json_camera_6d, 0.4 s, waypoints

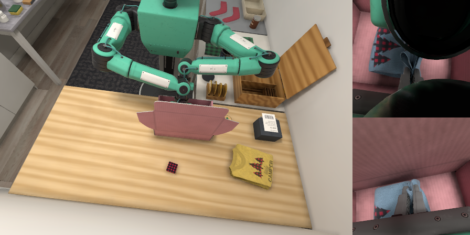R 13 37 888, -9 88 47, -99 -11 2, 8. L 28 -83 940, -9 82 56, -99 -12 2, 6. Base. Camera 888, 7 -46 -89
{"right": {"position": [0.013, 0.037, 0.888], "rotation": [-0.067, 0.463, -0.884, -0.994, -0.109, 0.018], "gripper": 0.008}, "left": {"position": [0.028, -0.083, 0.940], "rotation": [-0.080, 0.553, -0.829, -0.993, -0.119, 0.016], "gripper": 0.006}, "base": [0.000, 0.000, 0.000]}

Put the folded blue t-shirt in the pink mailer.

{"right": {"position": [-0.014, 0.048, 0.907], "rotation": [-0.070, 0.506, -0.860, -0.994, -0.110, 0.016], "gripper": 0.004}, "left": {"position": [-0.004, -0.072, 0.962], "rotation": [-0.080, 0.553, -0.830, -0.992, -0.121, 0.015], "gripper": 0.004}, "base": [0.000, 0.000, 0.000]}
